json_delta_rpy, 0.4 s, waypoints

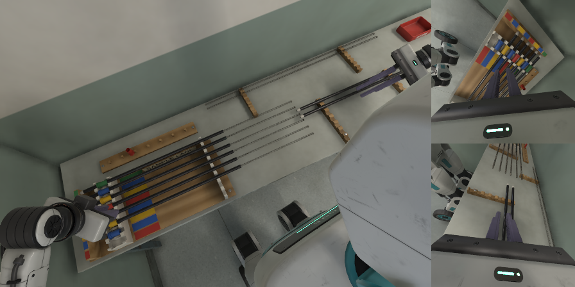R 377 -488 72, 23 75 -62, 97 -12 22, 17. L 422 409 168, 19 -2 -98, 76 63 13, 19. Base. Camera 201 147 775, 37 -13 -92, -50 -86 -8

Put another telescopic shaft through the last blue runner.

{"right": {"position": {"x": 4.3, "y": -63.7, "z": -18.2}, "rotation": {"roll": -0.6, "pitch": -2.6, "yaw": 0.3}}, "left": {"rotation": {"roll": 0.1, "pitch": 0.0, "yaw": 0.0}}}
